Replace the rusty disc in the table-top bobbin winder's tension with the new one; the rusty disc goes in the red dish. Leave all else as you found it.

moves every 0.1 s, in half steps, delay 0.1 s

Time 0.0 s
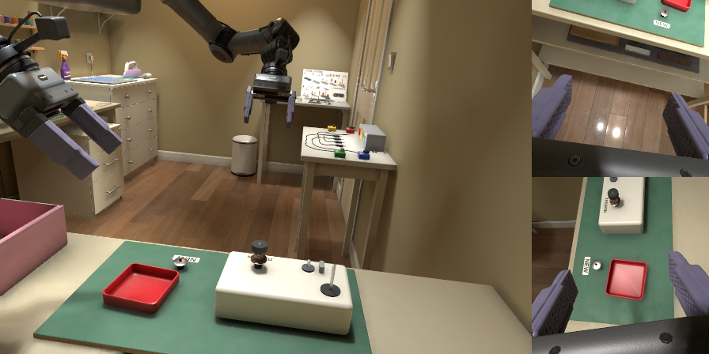C519 R450537365569572510511504401094e338501392 L504540469495572431400497505094e464496576

hold
B503504500
B509513500
B518524500
B526535500
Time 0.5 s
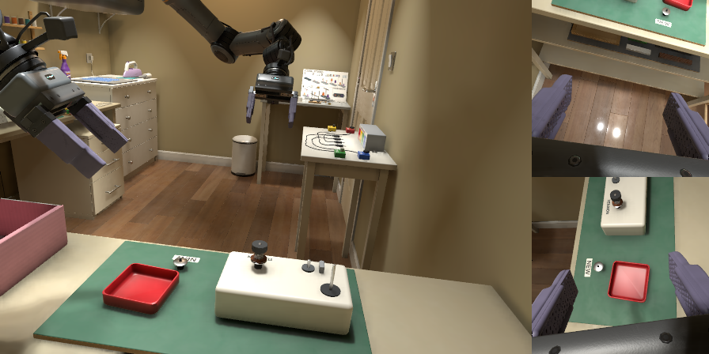C519 R454537370569572510511503401094e343501397 L508540473494572431400497505094e469496581

B531542500
B534545500
B533544500
B529539500
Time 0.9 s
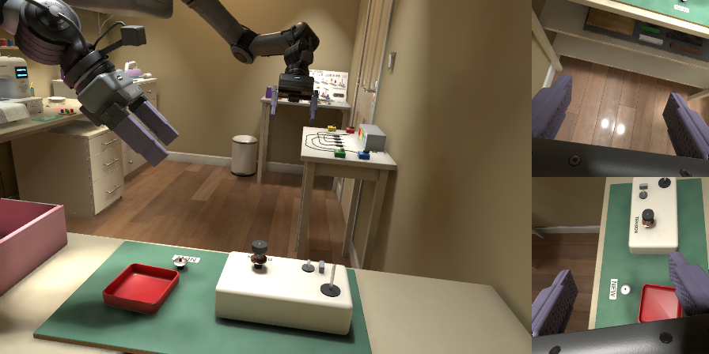C519 R473537390569572510511504401094e359501414 L527540494495572431400497505094e485496598

B522531500
B514520499
B506508499
hold
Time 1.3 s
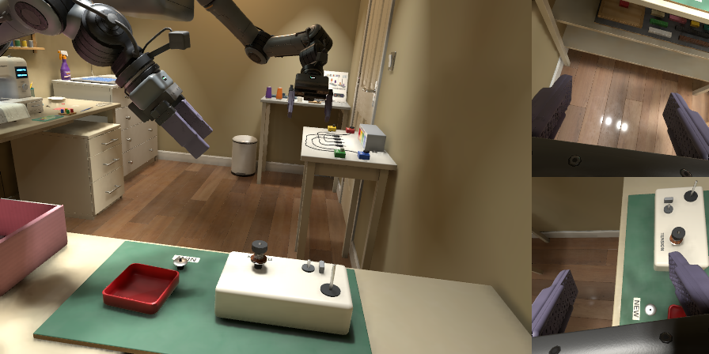C519 R479537397569572510510504401094e367501424 L533540501494572431400497505094e493496607

hold
hold
hold
hold
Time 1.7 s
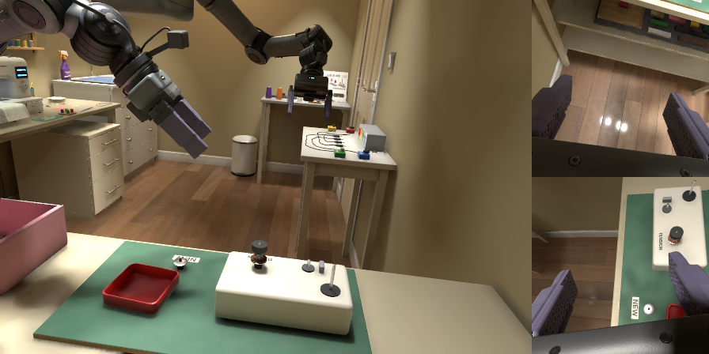C519 R478537396569572510510504401094e367501423 L532540500494572431400497505094e493496607

hold
R504502497510514503500
R507504495520528505500
R511506492532546509500
R512510491543562513500
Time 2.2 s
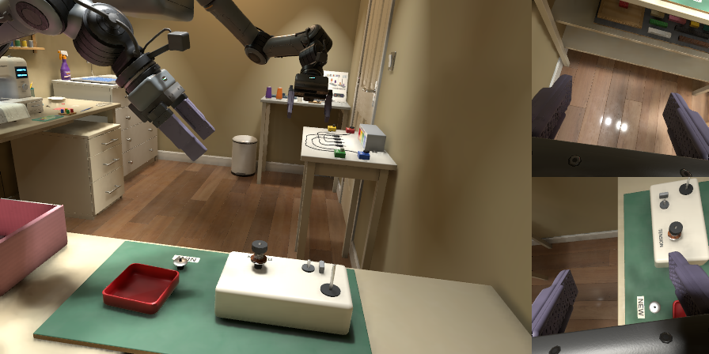C519 R479538396568573507495514401094e368502423 L532540500494572431400497505094e493496607

R513512489550572514500e513498473
R513512489554576514500e513492461
R513512489556578515500e521494454
R515512490554578514500e522484444
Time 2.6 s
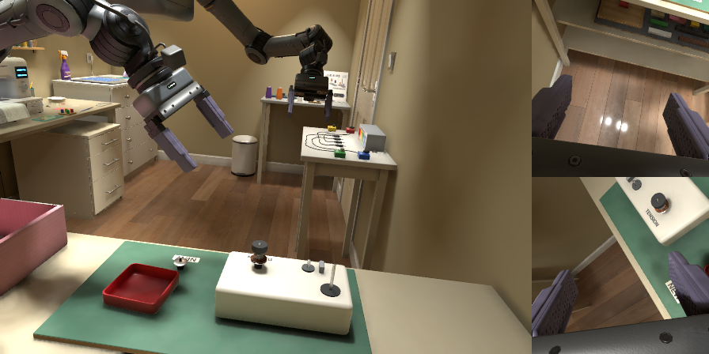C519 R482541393561579500438548438094e372502416 L532540500494572431400497505094e493496607

R517512491552580513500e521482443
R515512490550582509500e520478447
R515512490544584507500e523490463
R513512489543586506500e524486461
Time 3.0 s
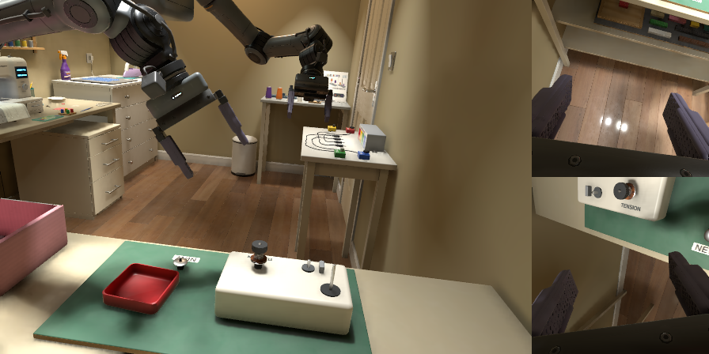C519 R485543391554584496416554496094e377498405 L532540500494572431400497505094e493496607

R515510490541586505500e528482454
R514510487540586506500e531476444
R515512490541588505500e540466437
R514512492539588504500e543452432
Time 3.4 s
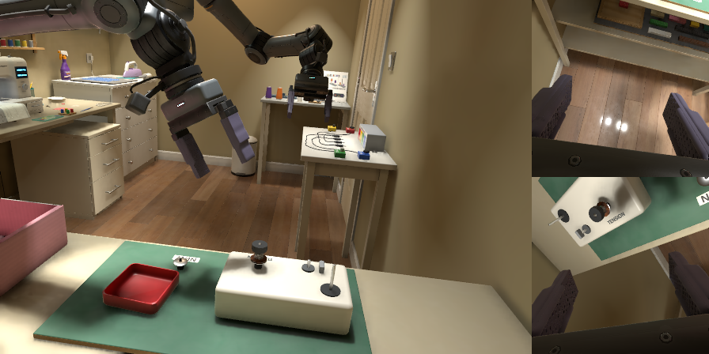C519 R489546388545589490440539570094e384493393 L532540500494572431400497505094e493496607

R512512491537588503500e544460442
R515510490532590500500e546462450
R515510490529592498500e546470459
R516510488525592496500e549472461
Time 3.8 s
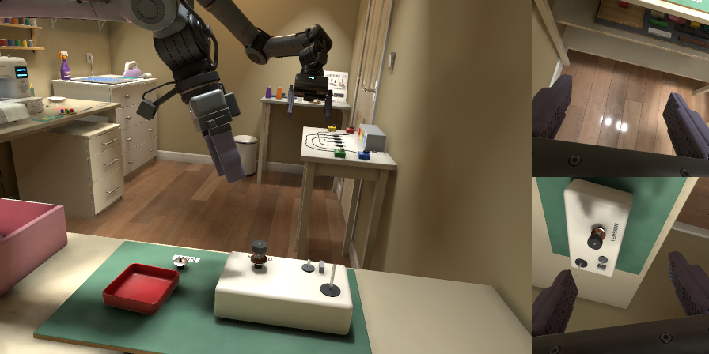C519 R492548387537592485491519598094e395485382 L532540500494572431400497505094e493495607

R515512490525592496500e556468461
R514510492525592496500e565446454
R512510491524588495500e566438456
R512508491521580496500e559454469
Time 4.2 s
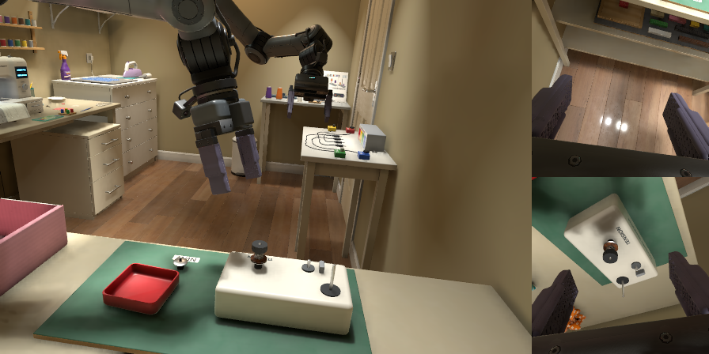C519 R495551384528594480557501582094e408474373 L532540500494572431400497505094e493496607

R507508495515562497500e544476483
R505504496510542499500e528494495
R503502499507520499500
R502500501503506499500
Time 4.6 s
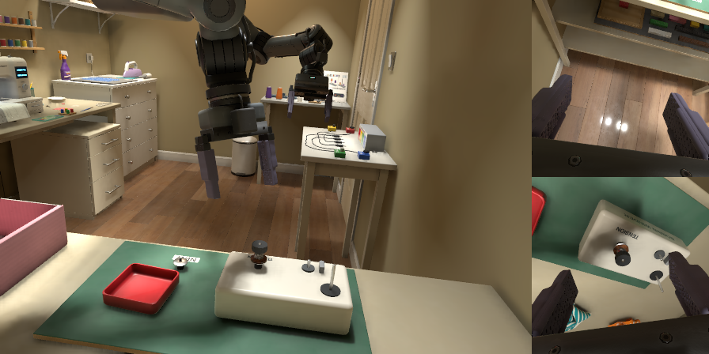C519 R497552383521596480585492552094e415472371 L532540500494572431400497505094e493496607

hold
hold
R504510493504496505460
R510520487509494509460e521506500
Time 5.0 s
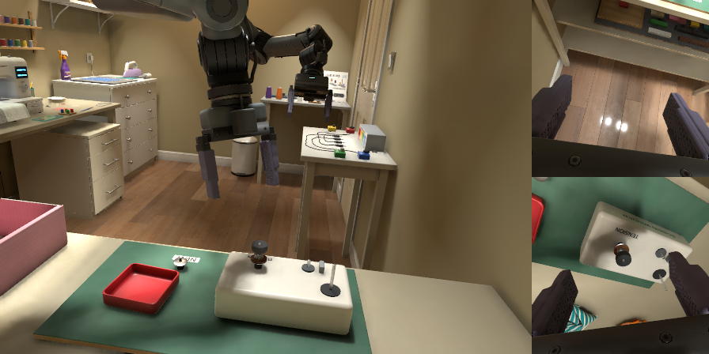C519 R497552383521596480585492551094e415472371 L532540500494572431400497505094e493496607

R519530478512492516460e541508500
R524540470516490520500e557518504
R526544466518490521500e563524510
R524542470517490519460e564522513
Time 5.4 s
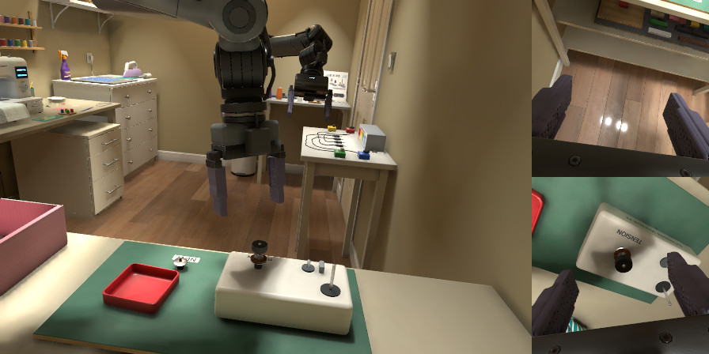C519 R501560377509599492583497556077e427476372 L532540500494572431400497505094e493496607

R518534480513492514466e550516512
R509524489507496508500e532512509
R503514495e514504503
hold
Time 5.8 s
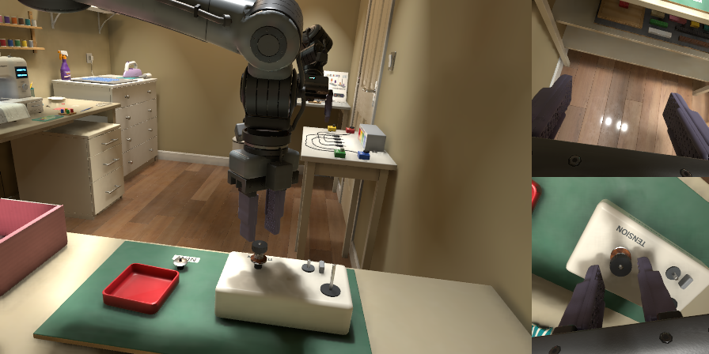C519 R504567374500600500580500560036e434479374 L532540500494572431400497505094e493496607

hold
hold
R500510500500500500500
R500520500
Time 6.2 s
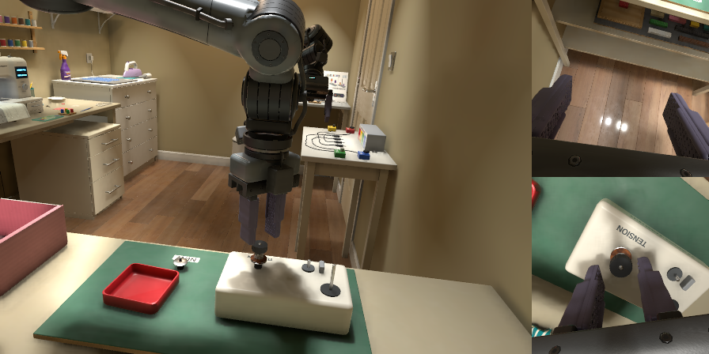C519 R504568373500600500580500560036e435479374 L532540500494572431400497505094e493496607

R502524501e506500501
R501520498e507496499
R502510497e503498499
hold
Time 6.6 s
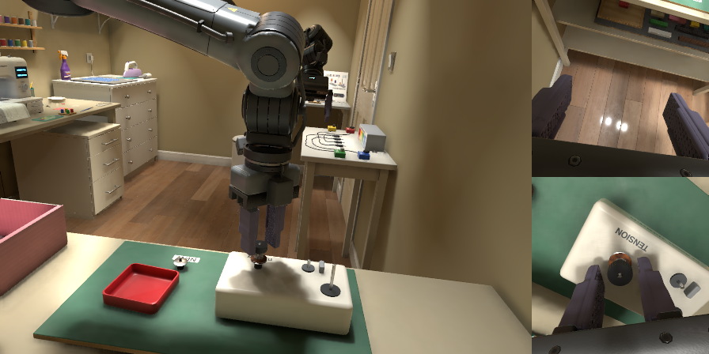C519 R504572373500600500580500560036e436479374 L532540500494572431400497505094e493496607

hold
R500498500500500500479
hold
hold
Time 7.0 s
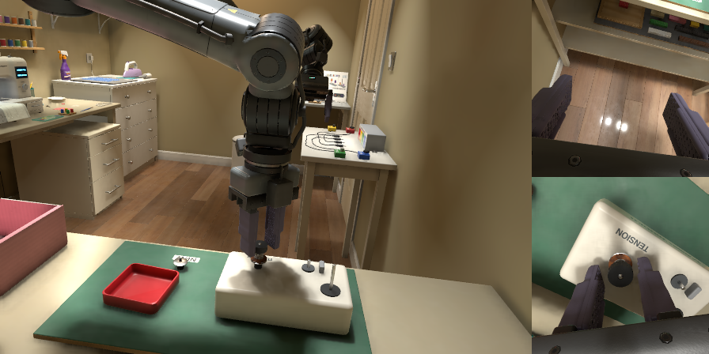C519 R504572373500600500580500560036e436479374 L532540500494572431400497505094e493496607

hold
hold
R500500500
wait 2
R500500500500454500490
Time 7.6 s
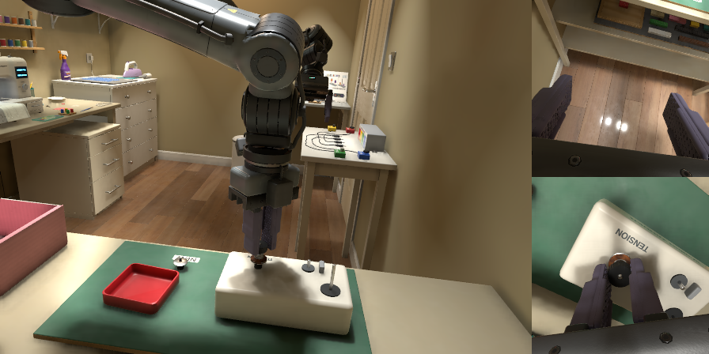C519 R504572373500600500580500560022e436479374 L532540500494572431400497505094e493496607

R500500500500408500500
R500500500500392500500
R500500500500392500500
R500500500500392500500
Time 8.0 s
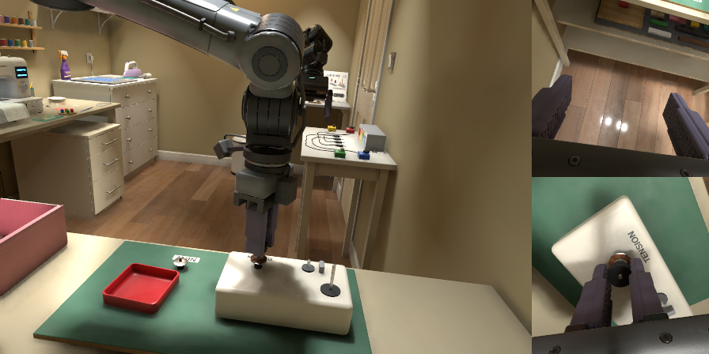C519 R504572373500600500527500596022e436476373 L532540500494572431400497505094e493496607

R500500500500390500500
R500500500500390500500
R500500500500392500500
R500500500500392500500
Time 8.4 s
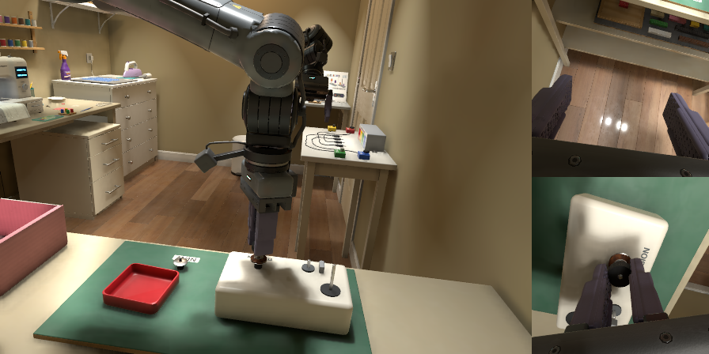C519 R504572374500600500447500585022e437474372 L532540500494572431400497505094e493496607

R501500498500392500500
R501500498502390501500
R501500498500390500500
R501500498500392500500
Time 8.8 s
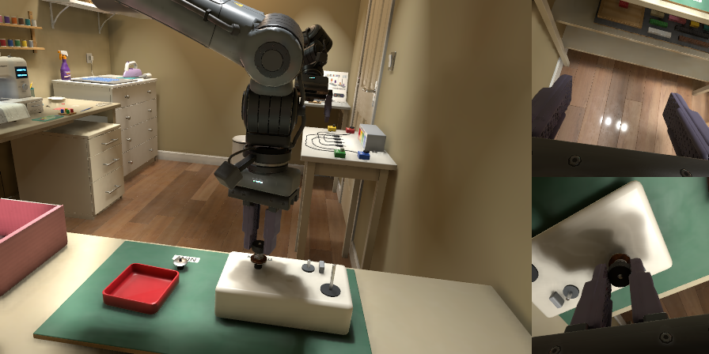C519 R504572374500600500402500518022e438472372 L532540500494572431400497505094e493496607

R501500498500392500500
R501500498500392500500
R501500498500390500500
R501500498500390500500
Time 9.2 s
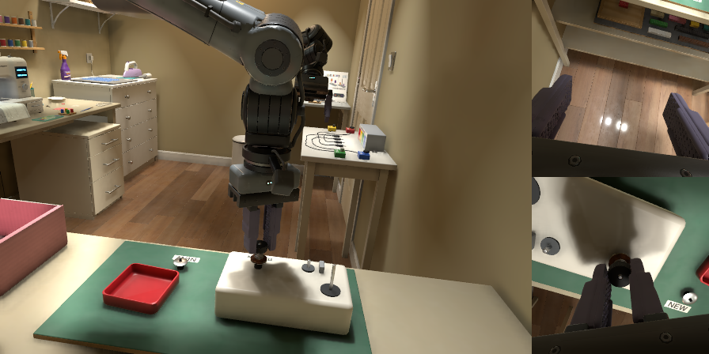C519 R504572374500600500427501431022e438470371 L532540500494572431400497505094e493496607

R501500498500392500500
R501500498498392499500
R503500499498390499500
R503500499498390499500
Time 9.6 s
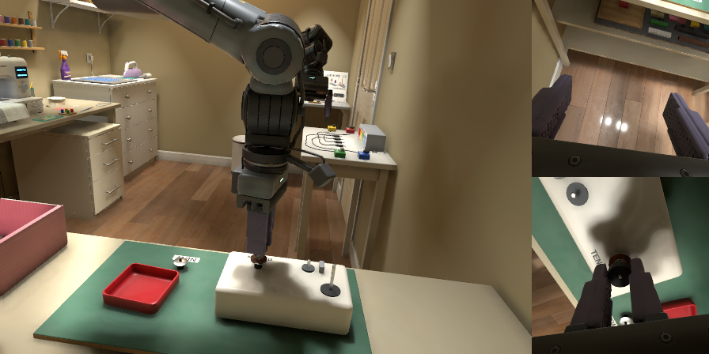C519 R504572373500600501491501400022e439468371 L532540500494572431400497505094e493496607

R503500499498392499500
R503500499498392499500
R502500501500392500500
R502500501500390500500
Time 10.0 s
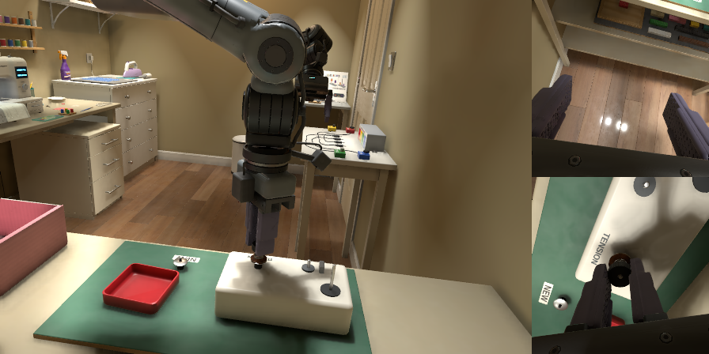C519 R504572373500600500568501426022e440467371 L532540500494572431400497505094e493496607

R502500501501398498510
R502500501501438498509
R502500501498478499500
hold
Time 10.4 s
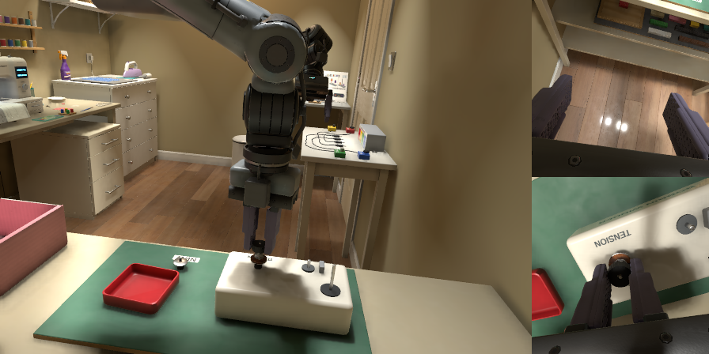C519 R504572373499600500597501476022e441466371 L532540500494572431400497505094e493496607

hold
hold
R500500500501500498500
hold
hold
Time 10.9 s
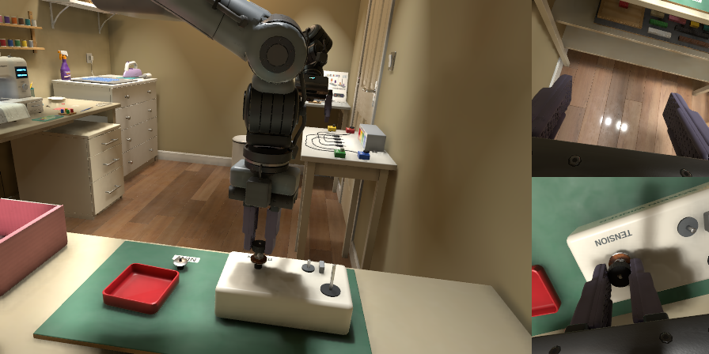C519 R504572373500600500597500477031e441466370 L532540500494572431400497505094e493496607

hold
R500500500500508500500
R500500500500546500500
R500502500500586500500
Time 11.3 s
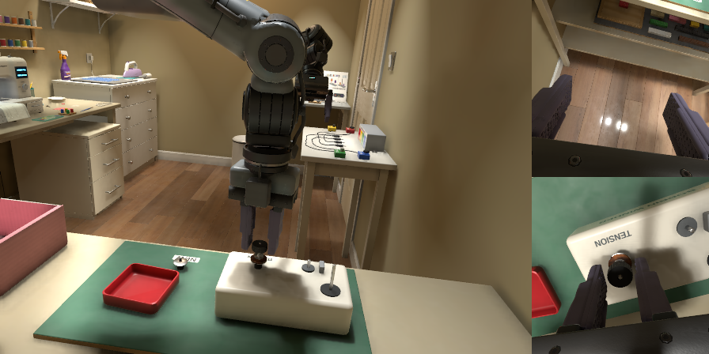C519 R504572373500600500595500470031e440466370 L532540500494572431400497505094e493496607

R500500500500604500500e500500500
R500500500500608500500
R500500500500608500500
R500500500499608502500
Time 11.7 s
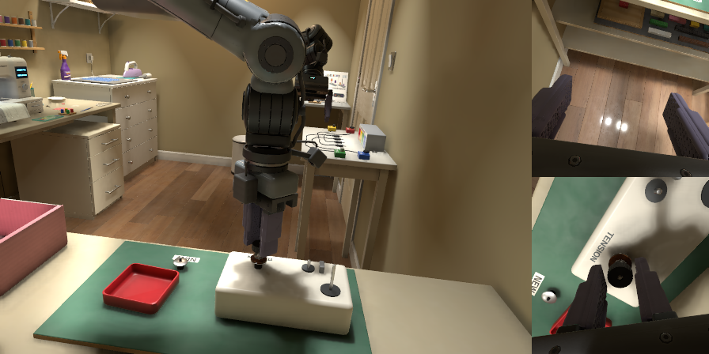C519 R504572373500600500537500407031e440467371 L532540500494572431400497505094e493496607

R500500500500608500500
R500500500500608500500
R498500499500606500500
R502500501500608500500
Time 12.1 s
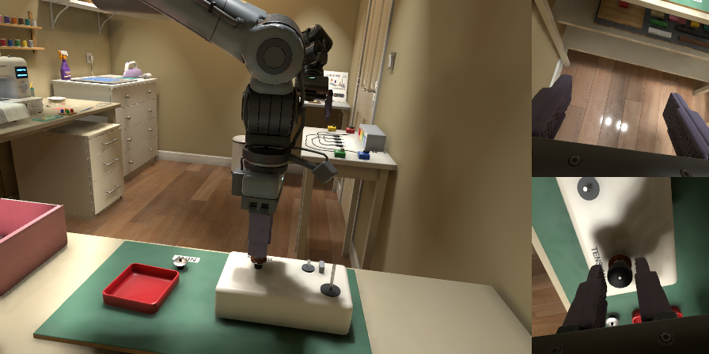C519 R504572373500600500457500410031e439469371 L532540500494572431400497505094e493496607

R502500501500608500500
R500500500500608500500
R498500499500608500500
R500500500500608500500
